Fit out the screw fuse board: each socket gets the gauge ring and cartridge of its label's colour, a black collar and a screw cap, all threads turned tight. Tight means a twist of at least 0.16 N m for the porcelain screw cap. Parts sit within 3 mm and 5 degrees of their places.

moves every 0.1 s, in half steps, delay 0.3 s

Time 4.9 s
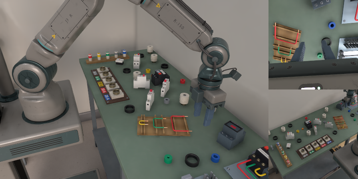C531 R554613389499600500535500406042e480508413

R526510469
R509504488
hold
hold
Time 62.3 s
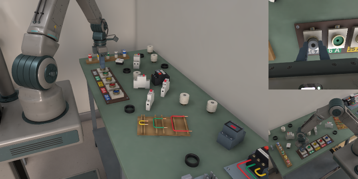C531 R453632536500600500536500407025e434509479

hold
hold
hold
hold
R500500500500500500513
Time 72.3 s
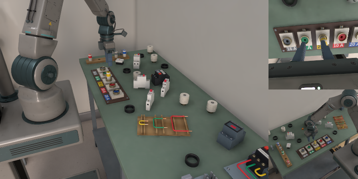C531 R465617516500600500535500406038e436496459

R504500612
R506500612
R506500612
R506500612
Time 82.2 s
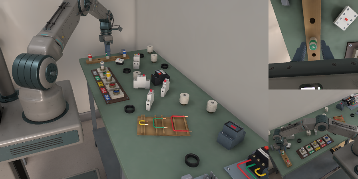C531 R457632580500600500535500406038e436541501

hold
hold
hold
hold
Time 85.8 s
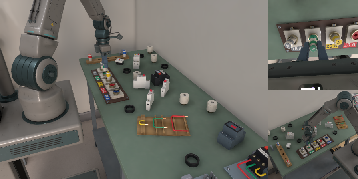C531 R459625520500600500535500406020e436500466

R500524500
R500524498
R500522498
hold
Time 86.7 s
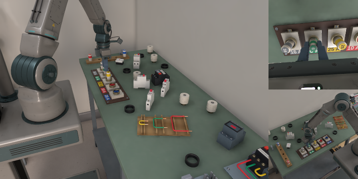C531 R459630521500600500535500406020e437502469

R500500500
hold
hold
hold
R500500500500500500514
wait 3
R500490500
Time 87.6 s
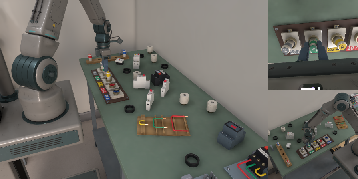C531 R459630521500600500535500406028e437502469

R497466503
R490444517500500500504
R473436543
R457448572
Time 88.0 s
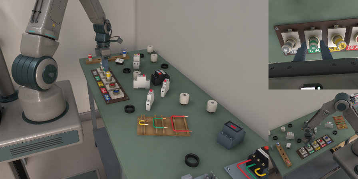C531 R459628521500600500535500406034e437502469

R445472591
R441492598
R439500601
R439500601
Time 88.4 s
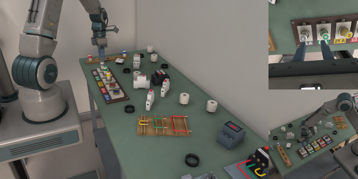C531 R453617531500600500535500406038e432500467

R441500598
R441504598
R442512596502498501500
R449524582
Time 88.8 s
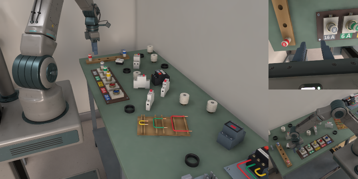C531 R441616552500600500535499406038e427507478

R471536550
R487538522
R497524505
hold
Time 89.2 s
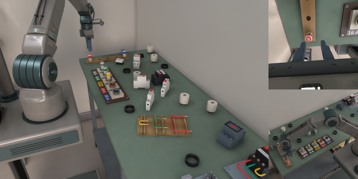C531 R430620570500600500536500407038e423520491

R500500500
hold
R502508500
R504526501
R505542503
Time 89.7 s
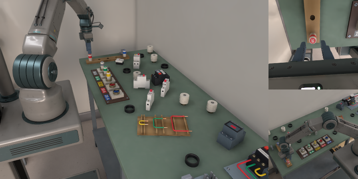C531 R429624572500600500536500407038e422524494

R503542503
R502528500
R501512498
hold
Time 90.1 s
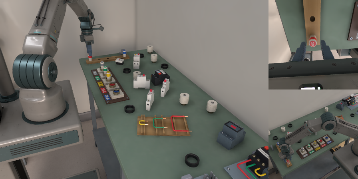C531 R429629572500600500536500407038e422526495

R500500500
R500500500500500500462
hold
hold
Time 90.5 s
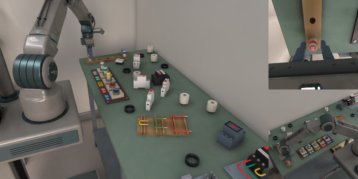C531 R430633572500600500536500407038e423528497

hold
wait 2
R500470500
R500436498
R504406489
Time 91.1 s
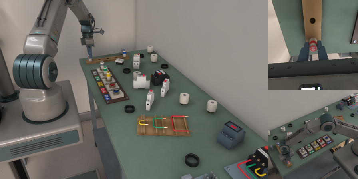C531 R430633572500600500536500407020e423528497

R512400474
R526416447
R540442419
R549470402
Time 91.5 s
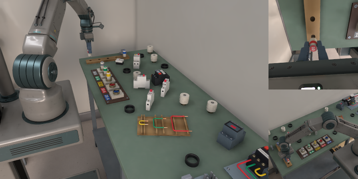C531 R430622571500600501536501407020e422522493

R552488397
R551500395
R553500393
R553500393
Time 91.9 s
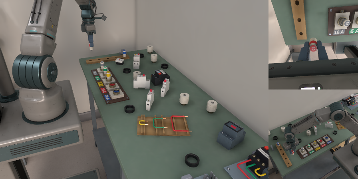C531 R437609557500600501536501407020e425508480

R553500393
R553500395
R553500395
R553500393
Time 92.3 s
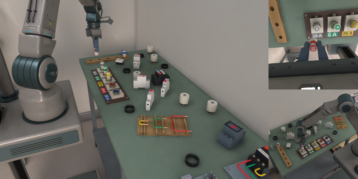C531 R448609535500600501536501407020e429498466

R553500393
R553500395
R550506400
R542534416498502499500
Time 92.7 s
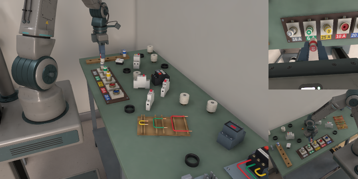C531 R458609513500600501536501407020e431492452

R532564435
R518572465
R507560488500500500500
R500534498
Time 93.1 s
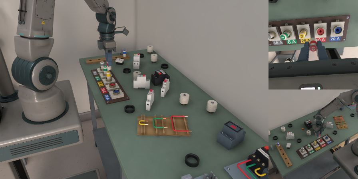C531 R468611493500600501535501407020e433489443

hold
hold
hold
hold
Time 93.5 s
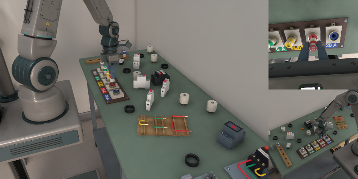C531 R471624488500600500535500406020e439492449

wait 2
R500504502
R501510504
R500516502
R500520500
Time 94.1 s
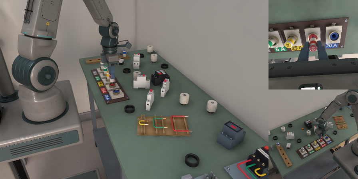C531 R471624488500600500535500406020e439492449

R500524500
R500524500
R500524500
R500524500
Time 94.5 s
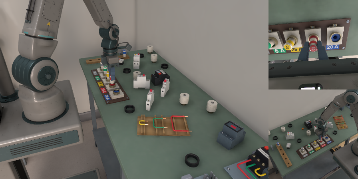C531 R471627489500600500535500406020e440494451

R500520500
R500518500
R500512500
R500506500
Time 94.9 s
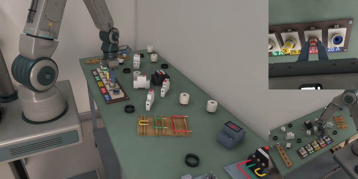C531 R471630489500600500535500406020e442495454

R500504500
hold
hold
R500500500
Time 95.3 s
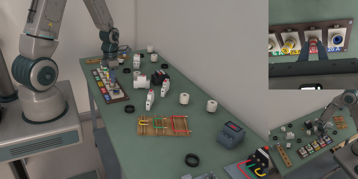C531 R471630489500600500535500406020e442495454

hold
hold
hold
R500500500500500500514
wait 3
R500490500
